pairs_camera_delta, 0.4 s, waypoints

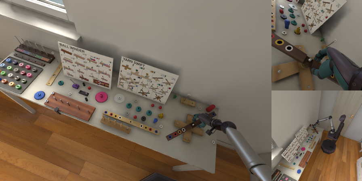R 437 234 1041, -14 52 85, -44 -80 42, 28, tips 15 25 124, 24 68 125, 6 68 125, -10 43 56, -22 42 51. Base. Camera 1058, 10 -50 -86

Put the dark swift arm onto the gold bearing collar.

position x=+2 y=+0 z=+1 grip=-15 thumb thumb_x=+3 thumb_y=+35 thumb_z=-14 index index_x=-2 index_y=-20 index_z=-7 middle middle_x=-1 middle_y=-18 middle_z=-7 ring ring_x=+0 ring_y=-1 ring_z=+0 little little_x=+0 little_y=+0 little_z=+0 | base forward=+0 left=+0 turn_left=+0.0
